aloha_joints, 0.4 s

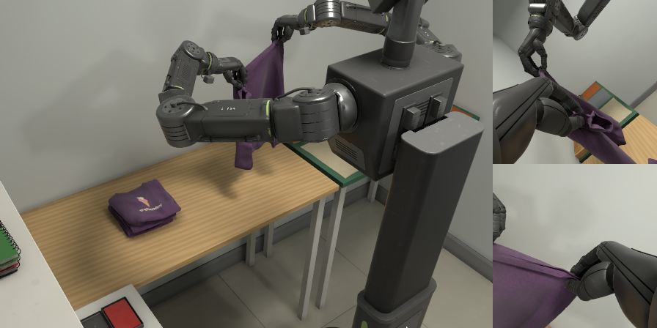R joints 82 42 -69 121 43 -78 61, 546 -78 543, 33 9 -94, 91 25 34, 0, tips 14 37 103, 17 49 106, 3 47 105, -10 41 102, -23 43 92. L joints 71 44 -69 86 131 -63 -67, 520 79 457, -4 -43 -90, 8 90 -44, 0, tips 13 -37 103, 18 -48 105, 3 -48 105, -11 -45 103, -23 -45 91. Torso joints 938. Base. Camera -595 901 1181, 64 -49 -59, -59 -81 3
[1.243, 0.766, -1.212, 1.509, 2.292, -1.105, -1.171, 0.00, 0.013, -0.037, 0.103, 0.018, -0.048, 0.105, 0.003, -0.048, 0.105, -0.011, -0.045, 0.103, -0.023, -0.045, 0.091, 1.425, 0.740, -1.200, 2.118, 0.747, -1.359, 1.061, 0.00, 0.014, 0.037, 0.103, 0.017, 0.049, 0.106, 0.003, 0.047, 0.105, -0.010, 0.041, 0.102, -0.023, 0.043, 0.092, 0.938, 0.000, 0.000, 0.000]

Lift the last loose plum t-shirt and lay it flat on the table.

[1.243, 0.767, -1.213, 1.509, 2.292, -1.104, -1.169, 0.00, 0.015, -0.052, 0.096, 0.017, -0.036, 0.100, 0.004, -0.044, 0.103, -0.011, -0.043, 0.102, -0.023, -0.044, 0.091, 1.426, 0.741, -1.199, 2.118, 0.748, -1.358, 1.061, 0.00, 0.015, 0.052, 0.096, 0.016, 0.035, 0.101, 0.004, 0.042, 0.103, -0.010, 0.041, 0.102, -0.023, 0.043, 0.092, 0.939, 0.000, 0.000, 0.000]
